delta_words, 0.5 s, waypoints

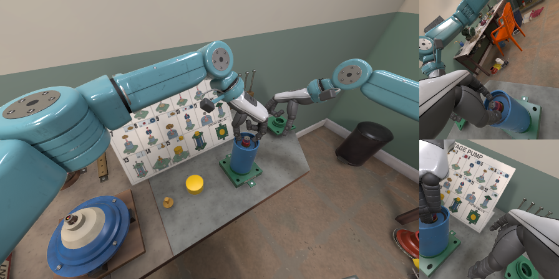R 208 341 406, -28 94 -20, -59 0 80, 60, tips 16 -4 125, 15 98 126, 6 44 74. L 107 320 320, 0 100 0, -99 0 11, 15, tips 15 -25 124, 15 -68 125, 6 -43 70. Base. Camera 482, 0 72 70, 100 0 0

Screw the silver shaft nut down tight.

R right 0 close 1t500500500i500500500m500499500 L up 2 away 1 ccw 20 close 1t500500500i500500500m500500503
